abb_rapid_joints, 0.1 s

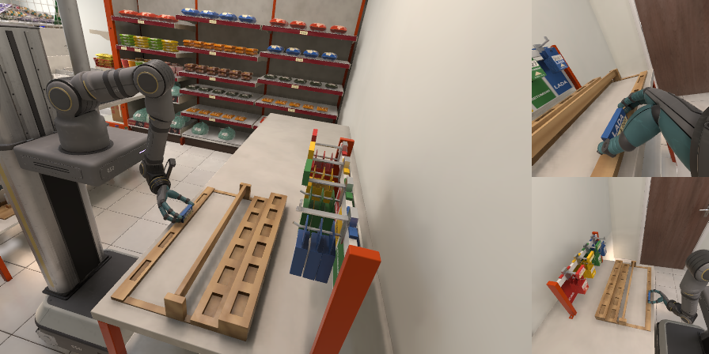R joints -7 65 7 132 48 -88 85, 427 -50 811, 93 0 -37, 0 -100 0, 65, tips 13 1 105, 18 78 106, 4 78 105. Torso joints 575. Base. Camera 767 -629 1313, -15 86 -48, 97 23 11
MoveAbsJ [-6.6,65.2,6.6,131.6,47.9,-88.4,85.1], vmax, fine, tool0;
g_MoveTo 64.6;
Set_thumb [12.8,0.6,104.5];
Set_index [17.8,77.7,105.6];
Set_middle [3.5,77.9,105.1];
Set_torso [574.7];
Set_base [0.0,0.0,0.0];

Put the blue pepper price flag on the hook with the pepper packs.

MoveAbsJ [-6.7,66.2,6.5,130.7,47.8,-88.3,85.1], vmax, fine, tool0;
g_MoveTo 58.6;
Set_thumb [12.8,7.6,104.5];
Set_index [17.8,73.7,105.6];
Set_middle [3.6,75.9,105.1];
